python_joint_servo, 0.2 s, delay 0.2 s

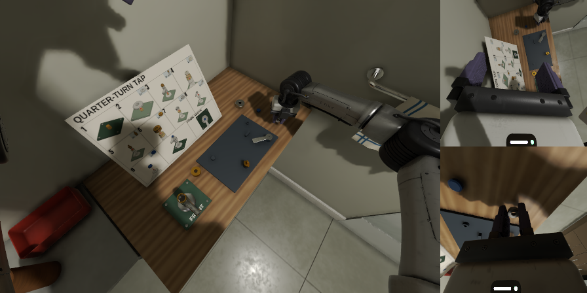R joints 85 39 -97 74 -91 79 52, 630 -282 37, 1 0 -100, -27 -96 0, 19. L joints 98 26 -40 93 -95 100 -4, 530 104 518, 48 -54 -69, -87 -42 -27, 94. Torso joints 264. Base. Head -4 62. Camera 225 -5 575, 47 -4 -88, -8 -100 0
right.servo_j([1.488, 0.672, -1.699, 1.293, -1.594, 1.372, 0.901])
right.gripper.move(0.019)
left.servo_j([1.716, 0.451, -0.700, 1.618, -1.664, 1.738, -0.066])
left.gripper.move(0.094)
torso.move(0.264)
base.move(0.000, 0.000, 0.000)
head.move(-0.077, 1.075)

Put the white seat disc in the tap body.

right.servo_j([1.556, 0.777, -1.698, 1.698, -1.747, 1.245, 1.193])
right.gripper.move(0.000)
left.servo_j([1.717, 0.450, -0.700, 1.616, -1.664, 1.739, -0.067])
head.move(-0.074, 1.073)
